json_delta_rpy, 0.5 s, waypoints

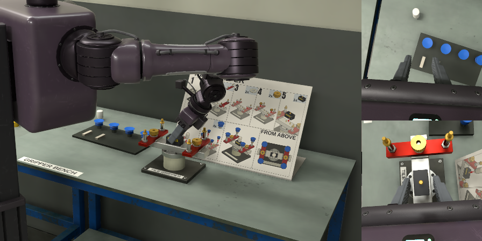R 465 -10 115, -21 50 -84, 91 41 1, 43. L 391 409 186, 33 21 -92, 53 -85 0, 39. Base. Camera -486 -1145 714, 61 71 -35, 77 -64 3

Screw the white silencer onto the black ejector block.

{"right": {"position": {"x": -0.2, "y": -9.5, "z": 46.2}, "rotation": {"roll": -0.9, "pitch": 0.0, "yaw": -12.1}}, "left": {"position": {"x": 59.6, "y": 72.5, "z": -76.4}, "rotation": {"roll": -7.5, "pitch": 12.0, "yaw": 15.4}}, "base": {"forward": -0.1, "left": -0.1, "turn_left": 0.0}}
